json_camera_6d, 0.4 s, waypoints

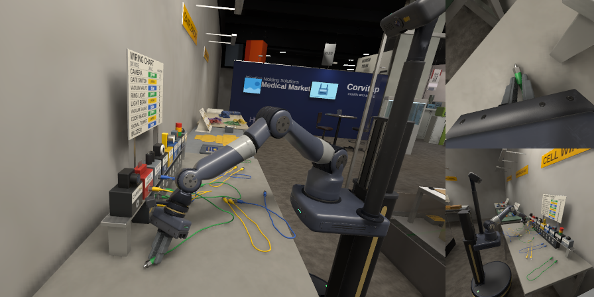R -183 296 609, -37 91 -18, -82 -22 53, 12. Base. Camera 474, 9 -96 -26
{"arm": {"position": [-0.183, 0.296, 0.609], "rotation": [-0.440, -0.343, -0.830, -0.820, -0.223, 0.527], "gripper": 0.012}, "base": [0.000, 0.000, 0.000]}

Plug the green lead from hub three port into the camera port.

{"arm": {"position": [-0.168, 0.232, 0.615], "rotation": [-0.581, -0.378, -0.720, -0.681, -0.258, 0.685], "gripper": 0.000}, "base": [0.000, 0.000, 0.000]}
